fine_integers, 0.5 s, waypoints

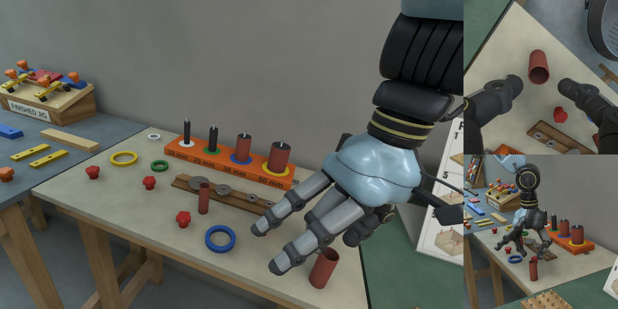R 316 -544 112, -1 4 -100, -39 92 4, 39, tips 0 -33 176, 30 125 157, 0 30 178, -30 125 157. Camera 49 -370 384, 87 2 -49, 9 -99 12
31575,-54426,11236,6318,-30742,-621,3947,0,-3256,17571,3034,12484,15670,0,3021,17793,-3034,12497,15663

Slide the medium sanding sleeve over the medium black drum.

31589,-54461,9491,6298,-30630,-473,3923,0,-3256,17580,3034,12475,15679,0,2986,17783,-3034,12524,15616
